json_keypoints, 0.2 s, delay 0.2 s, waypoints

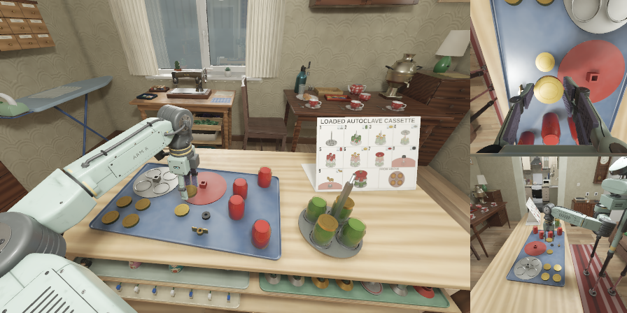R 685 197 117, 0 1 -100, 100 -9 0, 52. Base. Camera 244 6 560, 82 6 -57, 7 -100 0
{"arm": {"points": [685.4, 195.4, 236.6, 649.7, 199.9, 116.7, 720.9, 193.2, 116.6]}, "base": [0.0, 0.0, 0.000]}

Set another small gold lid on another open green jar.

{"arm": {"points": [684.4, 83.5, 256.1, 653.0, 86.6, 136.2, 715.1, 80.7, 136.0]}, "base": [-0.5, -0.3, 0.000]}
